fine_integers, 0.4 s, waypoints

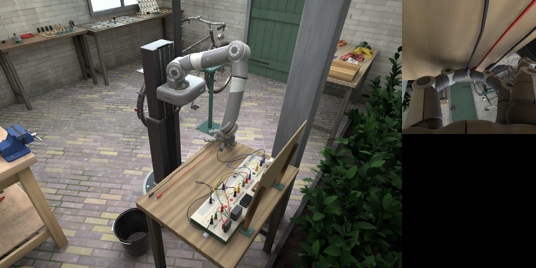R 388 11 17, -32 49 -81, -94 -26 21, 5, tips 0 -17 158, 30 111 168, 0 11 159, -30 110 169. Base. Camera 973 -1177 1039, -43 68 -59, 84 54 1
38827,1069,1736,-21932,17843,8669,502,0,-1732,15788,3034,11134,16794,0,1100,15904,-3034,10966,16911,0,0,0

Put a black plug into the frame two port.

38225,-1312,4924,-21918,17864,8700,0,0,-1331,15489,3034,9942,17452,0,451,15657,-3034,10849,16983,21,-1,1
